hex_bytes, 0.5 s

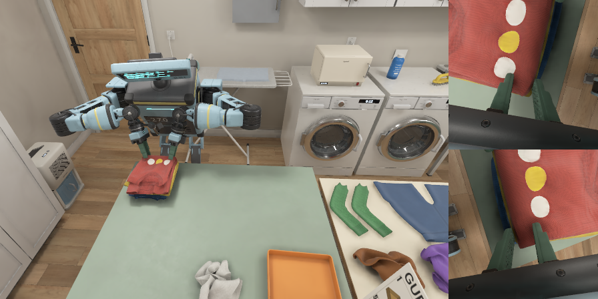R -384 775 941, 24 90 -36, -8 -36 -93, 28. L -259 775 929, -29 90 -32, 8 36 93, 28. Base. Camera 869, -1 62 78, 100 1 0

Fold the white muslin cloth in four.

7CE9C859E96179C83FBF07CA6565916B378378EBE1800800800
